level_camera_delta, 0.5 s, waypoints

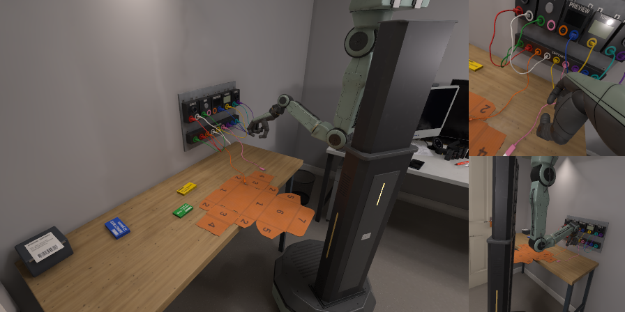R 129 517 1262, -16 96 -23, -82 0 57, 13, tips 22 34 129, 23 79 130, 8 52 90, -14 48 80. Base. Camera 689, 0 45 89, 100 0 0

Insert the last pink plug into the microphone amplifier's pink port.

R507587460504435498499t500500500i500500501m500500500r500500500 B500500500
